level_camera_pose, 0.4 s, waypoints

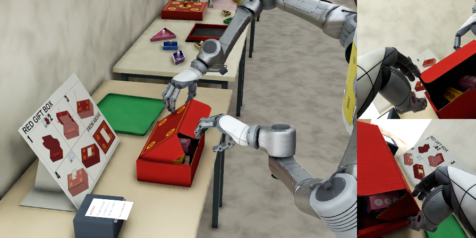R 1 750 1516, -20 97 -15, -79 -25 -56, 46, tips 13 20 134, 25 81 136, 7 82 135, -11 83 131. L 90 709 1226, -57 72 39, 66 69 -31, 47, tips 13 -19 134, 25 -82 135, 6 -82 135, -11 -82 131. Base. Camera 895, 0 46 89, 100 0 0
R500687629480597485421475444046t500500500i500500500m500500500r500500500 L522677556443572539566569469047t500500500i500500500m500500500r500500500 B500500500

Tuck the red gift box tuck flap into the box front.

R499687629490599491428486432045i500498500 L528677581441571538562570465047
